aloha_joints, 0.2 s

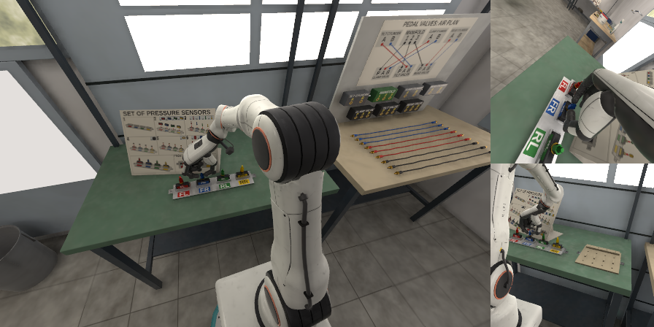R joints -3 15 103 22 74 -125, 562 161 917, 2 0 -100, 6 100 0, 7, tips 24 46 155, 25 87 156, 9 61 105, -14 57 94, -30 55 84. Torso joints 422. Base. Camera 20 132 1492, 68 -21 -70, -30 -95 0
[-0.051, 0.270, 1.805, 0.377, 1.291, -2.185, 0.05, 0.024, 0.046, 0.155, 0.025, 0.087, 0.156, 0.009, 0.061, 0.105, -0.014, 0.057, 0.094, -0.030, 0.055, 0.084, 0.422, 0.000, 0.000, 0.000]

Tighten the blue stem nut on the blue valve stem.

[-0.072, 0.405, 1.621, 0.171, 1.598, -2.504, 0.05, 0.024, 0.047, 0.155, 0.025, 0.087, 0.156, 0.009, 0.062, 0.105, -0.014, 0.057, 0.093, -0.030, 0.055, 0.084, 0.422, 0.000, 0.000, 0.000]
